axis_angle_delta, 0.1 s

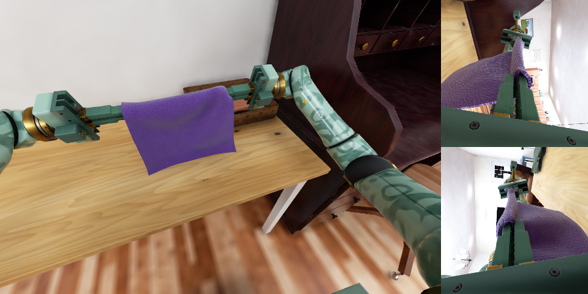R 565 -123 1044, -6 100 -1, 34 1 -94, 3. L 545 114 1042, 6 -100 -1, -33 -3 94, 5. Base. Head -14 46. Camera 206 -20 1238, 68 -17 -72, -25 -97 0

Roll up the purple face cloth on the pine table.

right position: 0.0 -0.1 -0.2; rotation: -0.07 1.00 0.01 9.0; gripper: 0.0
left position: 0.0 0.0 -0.1; rotation: -0.07 1.00 0.00 8.9; gripper: 0.7
base: 0.0 0.0 0.0
head: 0.1 0.0
